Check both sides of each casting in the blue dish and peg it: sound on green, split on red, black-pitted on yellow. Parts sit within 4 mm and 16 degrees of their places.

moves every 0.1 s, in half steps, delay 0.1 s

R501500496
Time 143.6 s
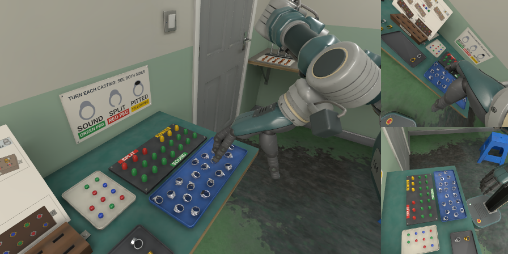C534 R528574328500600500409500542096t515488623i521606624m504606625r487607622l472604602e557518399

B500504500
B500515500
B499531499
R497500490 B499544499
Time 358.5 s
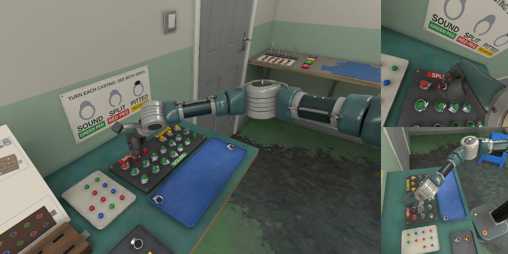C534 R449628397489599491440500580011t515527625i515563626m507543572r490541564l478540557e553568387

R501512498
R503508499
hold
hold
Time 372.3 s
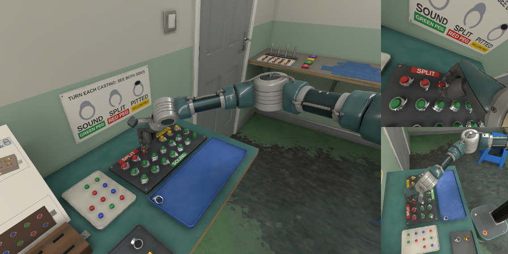C534 R457629407488599491440500580010t515530625i515565626m506544572r490540564l478540558e560564394

R501506496e497504497
hold
hold
hold
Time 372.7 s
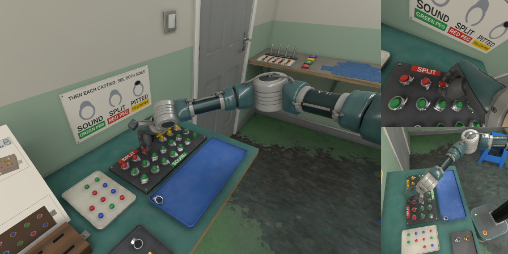C534 R457631407488599491440500580010t515530625i515565626m506544572r490540564l478540558e560564393

Rr500500499
R501496498t500501500i500499500r500500499
R501492498t500499500i500501500r500500501
R501486496t500498500i500502500r500500501
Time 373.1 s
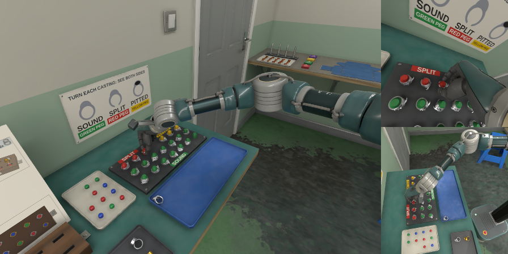C534 R457630407488599491440500580010t515529625i515566626m506544572r490540563l478540558e560564393

R501476496t500498500i500502500
R503466493500498500500t500497500i500503500
R512462475503494499500t500495500i500504500m500500501l500500501
R523468451503490497500i500502500m500500502r500500501
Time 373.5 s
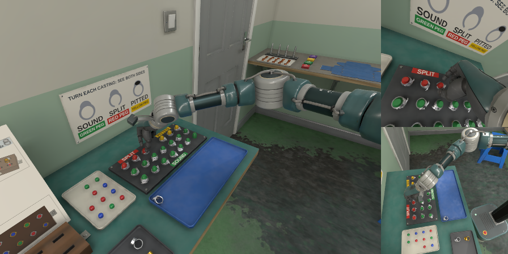C534 R457625406488599491439500580015t515527625i515568626m506544572r490540564l478540558e561562394

R534482423504484495500
R542492405504480495500r500500501e520488514
R547498392507478494500m500500501r500500501l501499501e515488510
R549500386507476494500e510492506
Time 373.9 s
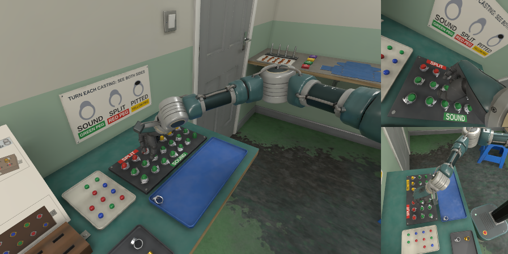C534 R464622390491599493430499572019t515523625i515570626m506544574r490540565l478540559e565559397

R550498384505474493500
R552500385505476493500
R550508389505476493500
R545516395505478493500e481504488
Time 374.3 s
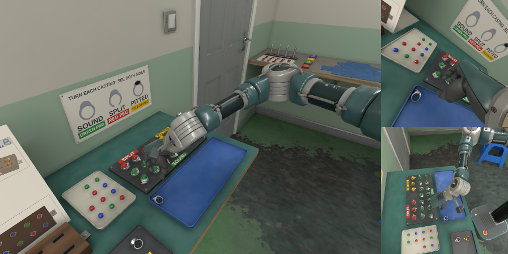C534 R475622366496600497419498558019t515523625i515570626m506543574r490540566l479539560e566558398

R536518413505482493500
R528514434504486495500
R516510464
hold
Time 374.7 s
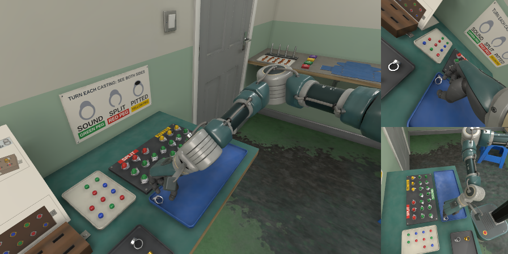C534 R482625350500600500412500548019t515523625i515570626m506543574r490540566l479539560e563559396

hold
hold
R499510497
R499522497
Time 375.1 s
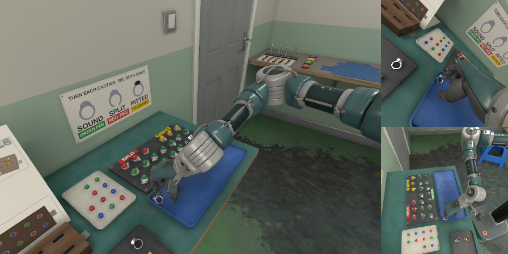C534 R482626349500600500412500548019t515523625i515570626m506543574r490540566l479539560e562560395

R501530498
R501526498
R501520498
R501512498
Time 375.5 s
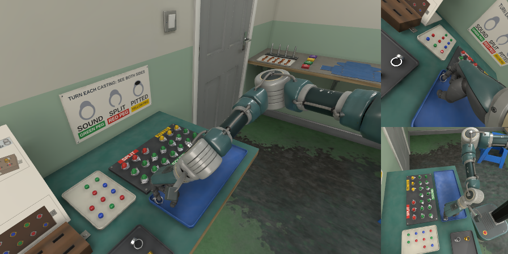C534 R482632349500600500412500548019t515523625i515570626m506543574r490540566l479539560e562563395

R509506504500508500500
R519502512500516500500e507498505
R521498517502522501500
R521498519502522501500
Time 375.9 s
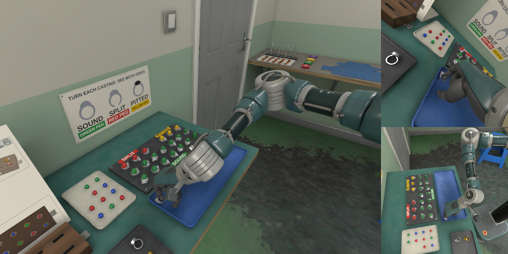C534 R484633351500600500416500554019t515523625i515570626m506543574r490540566l479539560e563564395

R521498517500522500500
R520498514500522500500
R510490506500522500500
R501482496501520498500
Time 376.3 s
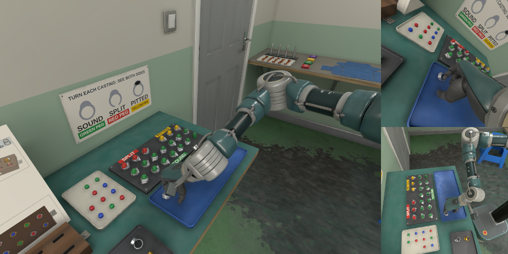C534 R488633355500600500426500567019t515523625i515570626m506543574r490540566l479539560e564564396

R497476492501520498500
R493474495502522501500
R482476512502522501500
R472482528500520500500e486486492
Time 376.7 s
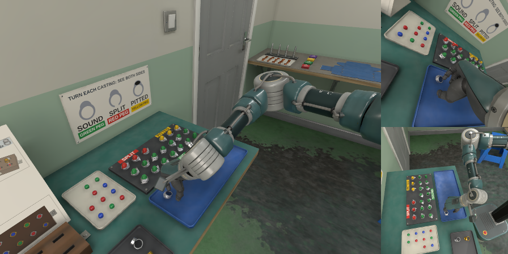C534 R487628355500600500437500578019t515523625i515570626m506543574r490540566l479539560e561564394

R479490522e490490494
R493496508500504500500
hold
hold
R500510494
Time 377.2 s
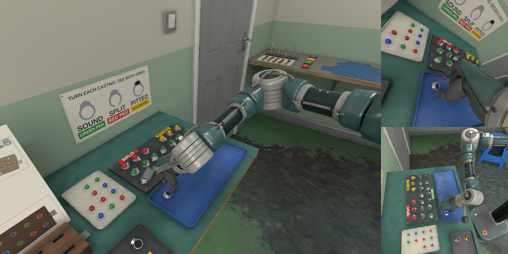C534 R484626359500600499443500582019t515523625i515570626m506543574r490540566l479539560e559562393

R498522493
R498528493
R500526496
R501522496
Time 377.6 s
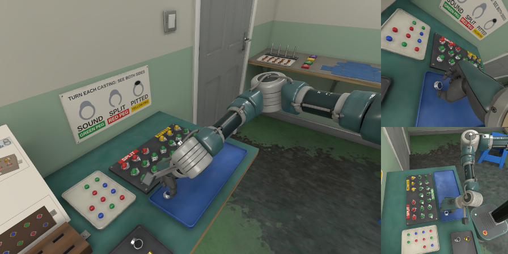C534 R483630358500600500443500582019t515523625i515570626m506543574r490540566l479539560e558564392

R501514498
R501506498
hold
hold
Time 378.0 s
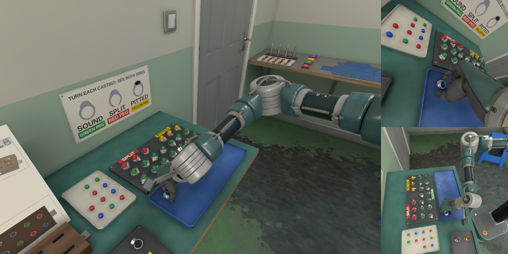C534 R483634358500600500443500582019t515523625i515570626m506543574r490540566l479539560e558566392

hold
Rt500507500i500494500
hold
Rt500507500i500494500
Rt500506500i500493500
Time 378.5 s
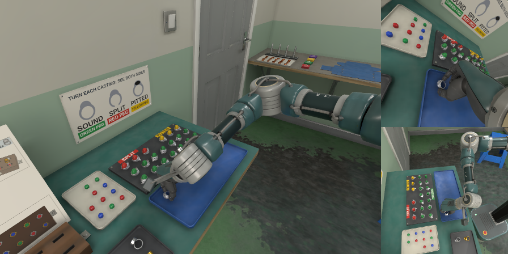C534 R483634358500600500443500582011t515529625i515566626m506543574r490540566l479539560e558566392

R501500498t500503499i500496499
Rm500500499r500500499l500500499
R501494498m500500498r500500498
R501484498l500501498
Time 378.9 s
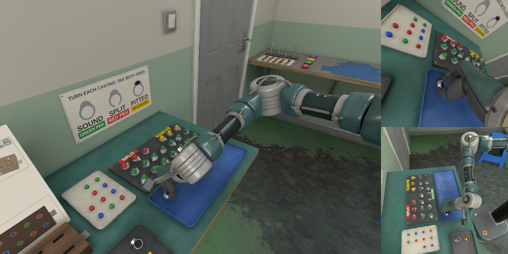C534 R483634358500600500443500582010t515529625i515565626m506544574r490540566l479539559e558566392

R500476500495500502500
R499476502481498505500
R499482502466494510500e548496532
R499492504452492513500e566504539
